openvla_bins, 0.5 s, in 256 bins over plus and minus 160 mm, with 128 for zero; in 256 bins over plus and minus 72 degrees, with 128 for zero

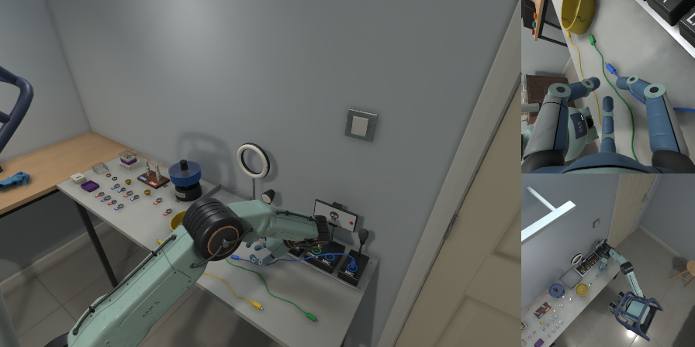R -23 257 972, -73 37 58, 59 77 24, 29, tips 0 -22 147, 20 11 146, -19 11 146. Base. Camera 818, -1 -84 -54

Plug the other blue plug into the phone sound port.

98 130 143 128 128 128 53 128 128 128 128 128 128 128 128 128 128 128 128
